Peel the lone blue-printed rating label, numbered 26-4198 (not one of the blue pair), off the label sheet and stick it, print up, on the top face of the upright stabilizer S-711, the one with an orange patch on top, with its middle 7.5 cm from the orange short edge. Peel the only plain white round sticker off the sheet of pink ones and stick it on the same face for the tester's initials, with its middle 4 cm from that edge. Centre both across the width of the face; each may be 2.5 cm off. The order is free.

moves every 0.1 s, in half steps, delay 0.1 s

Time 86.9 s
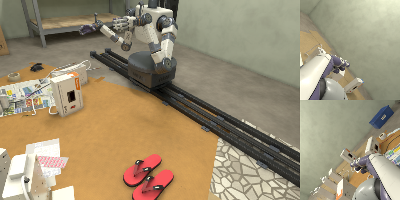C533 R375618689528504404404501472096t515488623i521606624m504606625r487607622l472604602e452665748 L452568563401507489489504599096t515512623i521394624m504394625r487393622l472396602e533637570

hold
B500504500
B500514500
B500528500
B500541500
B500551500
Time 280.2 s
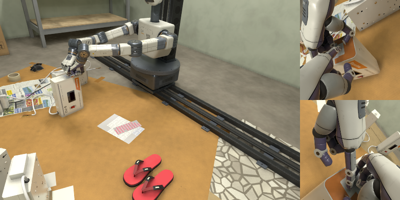C533 R372667571498600493476493403030t516516608i515579612m506544574r490540566l479539560e405630674 L394666558519598491589479459000t533422595i527356597m505460564r490462559l478462555e483611571

R498478490t500488510i500504505 L500476490i499500499
R496482488t499492503 L501476487
R495480486t499498500i500502500 L502478489i500500501
R496480483t499502499 L503480490
R497486485t500501500 L504486495
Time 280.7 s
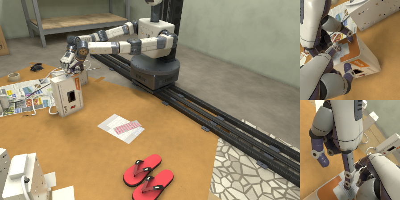C533 R371661568498600493476493403048t515503624i515589624m506544574r490540566l479539560e407626670 L394660556520598491589478459000t533422595i526356596m505460564r490462559l478462555e481608573

R498490487 L505492497
R498494490 L502496499
R497498492
hold
hold
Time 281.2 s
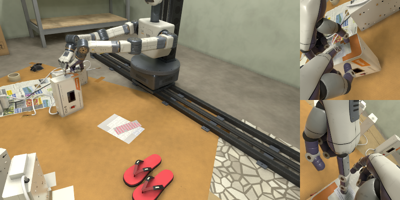C533 R371658565498600493476493403047t515504624i515590624m506544574r490540566l479539560e409623666 L395658555520597491588478459000t533422595i527356597m505460564r490462559l478462555e482607572

hold
R497502492 L500502493
R496504483 L498502484
R497506478 L498502484
R496508481 L499502488
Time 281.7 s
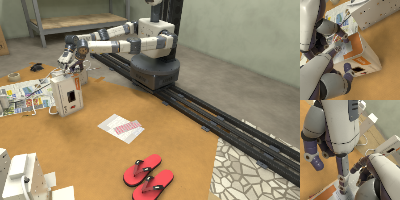C533 R370659563498600493476493403047t515504624i515590624m506544574r490540566l479539560e411621663 L394658553520598491589478459000t533422595i527356597m505460564r490462559l478462555e480607574

R498510490 L499504496
R500508500 L497506500
R500508507 L498506504
R501506509 L497506507
R503504508 L497506507
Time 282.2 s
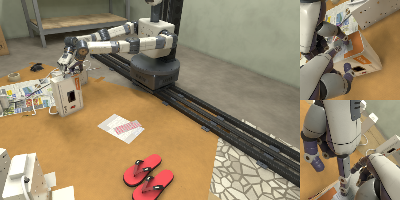C533 R370661562498600493476493403047t515504624i515590624m506544574r490540566l479539560e413621660 L394659552520597491588478459000t533422595i527356597m505460564r490462559l478462555e478608576

R503504508 L496508508
R501504509 L497508510
R501504509 L497508510
R503502508 L497506507
R503504508 L499508508
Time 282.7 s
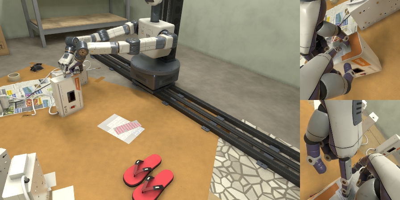C533 R370662564498600493476493403047t515504624i515590624m506544574r490540566l479539560e411623664 L393661554520597491589478459000t533422595i527356597m505460564r490462559l478462555e479609576

R502504506 L499506508
R501504504 L500506507
Rt499500499
hold
hold
